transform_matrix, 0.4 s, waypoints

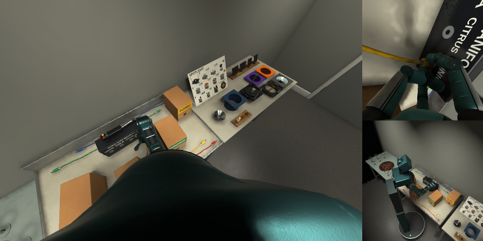R 491 183 904, 39 37 -85, 83 25 49, 24, tips 0 30 107, 15 8 154, -13 7 153. Base. Camera 98 -13 1706, 50 -11 -86, -20 -98 0
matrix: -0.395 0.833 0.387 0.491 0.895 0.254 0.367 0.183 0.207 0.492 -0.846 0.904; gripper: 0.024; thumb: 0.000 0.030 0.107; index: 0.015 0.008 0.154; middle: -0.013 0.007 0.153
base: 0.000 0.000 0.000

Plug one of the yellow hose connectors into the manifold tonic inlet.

matrix: -0.393 0.837 0.381 0.487 0.895 0.253 0.369 0.181 0.212 0.485 -0.848 0.904; gripper: 0.043; thumb: 0.000 0.029 0.108; index: 0.028 0.017 0.153; middle: -0.026 0.015 0.151
